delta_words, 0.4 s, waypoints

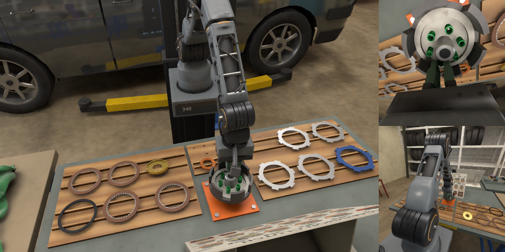R 99 579 503, 0 100 0, -100 0 -7, 12. Base. Camera 673, -3 64 77, 100 5 0

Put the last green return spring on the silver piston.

R down 5 tipaway 0 open 15
